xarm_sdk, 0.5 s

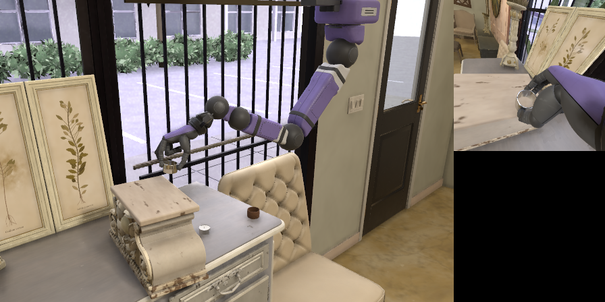R 695 -146 260, 41 20 -89, 68 -72 15, 39, tips 15 17 122, 24 71 123, 6 71 123, -8 28 65, -17 31 57. Base. Camera 1373 820 703, -65 -68 -32, -72 69 0
arm.set_servo_cartesian([694.5, -146.4, 259.9, 170.1, -25.5, 47.5])
arm.set_gripper_position(353)
arm.move_thumb(15.2, 17.4, 122.0)
arm.move_index(23.9, 71.3, 122.9)
arm.move_middle(5.9, 71.0, 122.5)
arm.move_ring(-7.9, 28.2, 65.0)
arm.move_little(-17.0, 30.8, 56.7)
base.move(0.0, 0.0, 0.0)

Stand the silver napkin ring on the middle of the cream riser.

arm.set_servo_cartesian([784.1, -115.3, 239.0, 173.9, -23.3, 47.0])
arm.set_gripper_position(219)
arm.move_thumb(16.5, 38.1, 117.0)
arm.move_index(23.0, 59.8, 120.9)
arm.move_middle(6.3, 61.5, 119.6)
arm.move_ring(-8.0, 28.2, 63.7)
arm.move_little(-16.6, 31.0, 57.4)
base.move(-0.1, 0.0, 0.0)
